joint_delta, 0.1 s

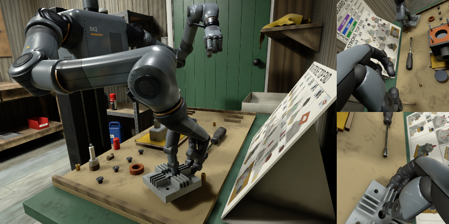R joints 41 42 -27 70 74 -78 -51, 645 -293 57, -6 -16 -99, 39 90 -17, 23, tips 16 28 123, 25 66 124, 6 67 124, -13 42 57. L joints 29 53 -5 123 81 -91 -7, 520 194 284, 0 0 -100, -55 84 0, 10, tips 18 -28 107, 26 -65 109, 6 -44 75, -13 -40 67. Torso joints 670. Base. Camera 848 -650 301, -53 81 -26, 84 54 -5

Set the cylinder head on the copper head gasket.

R472522511620494471585485t505535485i498481493m500481492r500500499 L499500501501500500500501t500500500i500500500m500500500r500501500 B500500500
